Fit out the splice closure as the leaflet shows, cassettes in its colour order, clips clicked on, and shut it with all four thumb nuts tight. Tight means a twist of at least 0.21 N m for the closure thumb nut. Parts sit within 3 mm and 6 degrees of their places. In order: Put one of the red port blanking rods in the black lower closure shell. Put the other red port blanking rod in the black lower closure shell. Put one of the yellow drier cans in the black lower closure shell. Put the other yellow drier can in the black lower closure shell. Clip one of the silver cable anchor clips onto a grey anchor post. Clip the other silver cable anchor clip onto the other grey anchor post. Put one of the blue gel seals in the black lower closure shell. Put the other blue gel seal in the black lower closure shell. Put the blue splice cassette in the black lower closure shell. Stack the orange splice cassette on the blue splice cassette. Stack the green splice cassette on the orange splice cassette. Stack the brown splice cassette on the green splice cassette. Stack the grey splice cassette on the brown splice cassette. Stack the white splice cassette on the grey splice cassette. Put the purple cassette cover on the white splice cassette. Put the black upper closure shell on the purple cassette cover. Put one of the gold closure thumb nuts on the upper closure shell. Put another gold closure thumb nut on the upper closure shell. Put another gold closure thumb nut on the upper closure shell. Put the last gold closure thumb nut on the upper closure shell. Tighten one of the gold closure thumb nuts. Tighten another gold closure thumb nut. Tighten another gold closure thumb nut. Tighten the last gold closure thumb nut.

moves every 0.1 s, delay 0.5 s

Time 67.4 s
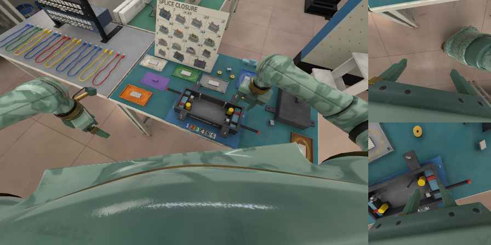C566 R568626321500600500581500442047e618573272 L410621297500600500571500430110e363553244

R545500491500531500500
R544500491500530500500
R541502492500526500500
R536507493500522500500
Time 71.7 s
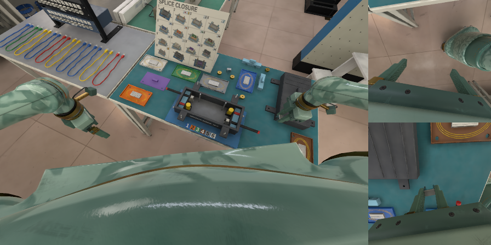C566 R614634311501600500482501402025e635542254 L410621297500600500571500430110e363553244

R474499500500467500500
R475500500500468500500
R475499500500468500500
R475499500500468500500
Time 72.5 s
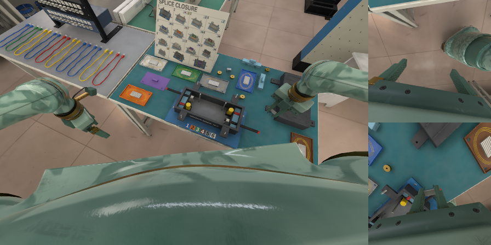C566 R595622312500600500566500425025e634543255 L410621297500600500571500430110e363553244

R476500499500468500500
R476499500500468500500
R475500500500468500500e487523511
R475500500500468500500e485523512
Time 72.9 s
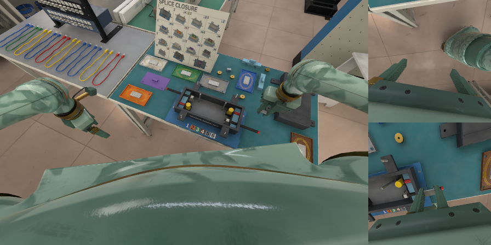C566 R584622312500600500593500464025e632554258 L410621297500600500571500430110e363553244

R474500499500468499500e485521513
R474502499500468499500e484520514
R474505500500468500500e482520512
R474511500500467500500
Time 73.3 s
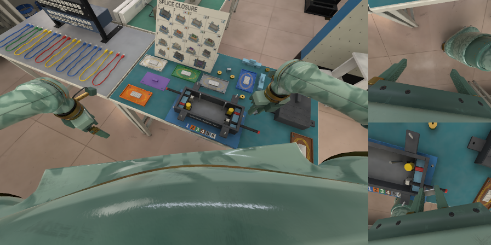C566 R574622312500600501599500512025e628562262 L410621297500600500571500430110e363553244

R477518500501468500500
R484523500501472500500
R491524500501477500500
R497521500500485500500
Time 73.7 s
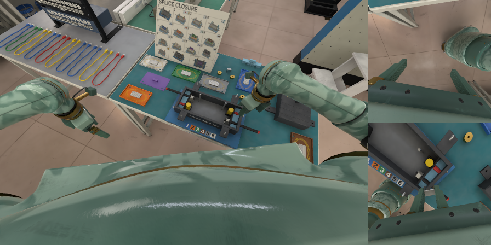C566 R563623312500600500583500556025e621571268 L410621297500600500571500430110e363553244

R499517499500493500500
R500509499
R500503500
hold
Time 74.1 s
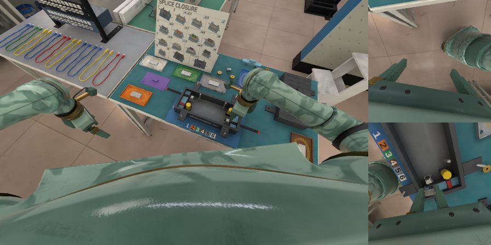C566 R555630312500600500554500584025e614580270 L410622297500600500571500430110e363553244

hold
hold
R500499499500499500500
hold
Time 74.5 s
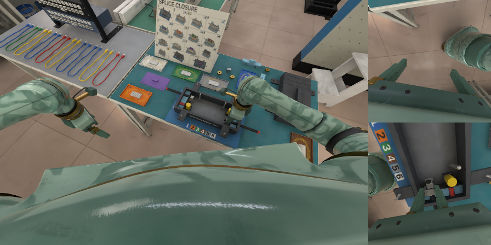C566 R554638312500600500541500591025e611584268 L410622297500600500571500430110e363553244

R500501500
R500504500
R500505500
R500505500
R500505500
R500506499e497506496
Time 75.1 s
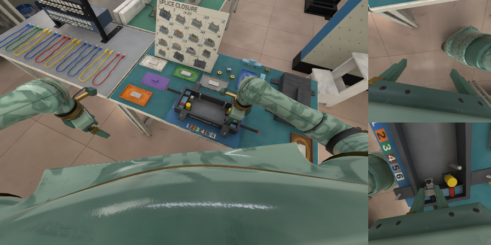C566 R554638312500600500541500591025e611584268 L410622297500600500571500430110e363553244

R500505500
R500505500
R500505500
R500505500
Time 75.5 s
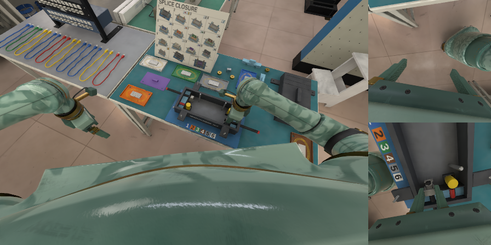C566 R554640312500600500541500591025e611585268 L410622297500600500571500430110e363553244

R500505500
R500505500
R500506500
R501506500
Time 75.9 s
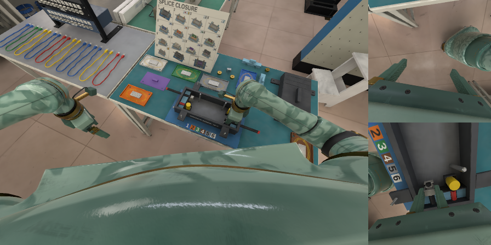C566 R554642312500600500541500591025e610587267 L410621297500600500571500430110e363553244

R501508500
R501510500
hold
R501500500
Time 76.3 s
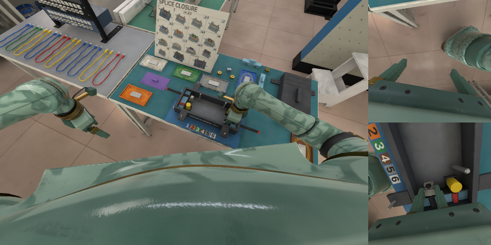C566 R554644312500600500541500591025e609588266 L410621297500600500571500430110e363553244

hold
hold
hold
hold
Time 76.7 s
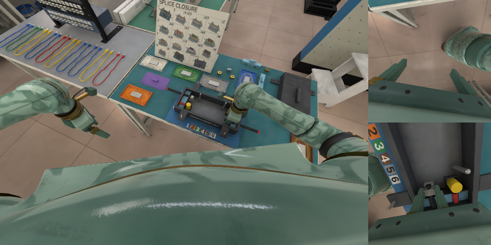C566 R554645313499600500541500591025e609588267 L410622297500600500571500430110e363553244

hold
R501500500500500500511
hold
hold
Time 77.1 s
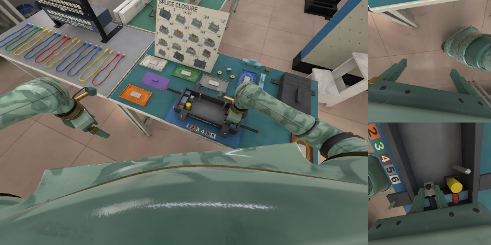C566 R554644312499600500541500591025e609588266 L410621297500600500571500430110e363553244

hold
R500494499
R500485499
R501475500500498500500
R504468501500495500500
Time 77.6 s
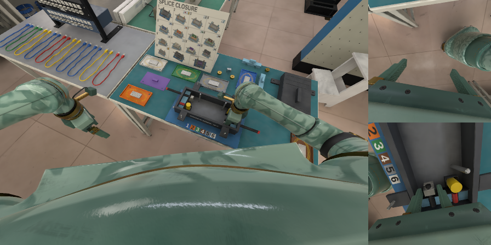C566 R554644312499600500541500591036e609588266 L410621297500600500571500430110e363553244

R513466504500490500500
R528469508500483499500
R541478512500477499512e522476491
R548490515500472500500
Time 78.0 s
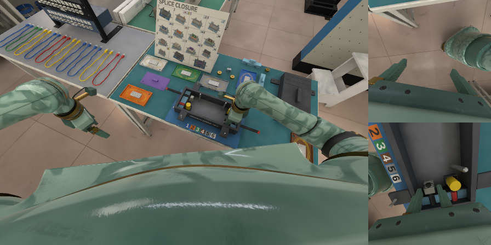C566 R554642312499600500541500591036e610586267 L410621297500600500571500430110e363553244

R552498516499469500500
R553499516500468499500
R552499516501467499500
R552500516501467499500e509489489
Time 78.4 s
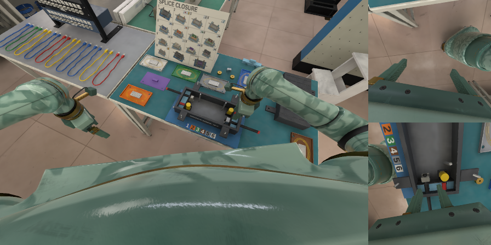C566 R558630314500600501530499595036e617577269 L410622297500600500571500430110e363553244

R551500516501469499500e505493492
R548500514500472499500e503495496
R544499513500476499500
R539500512501480499500
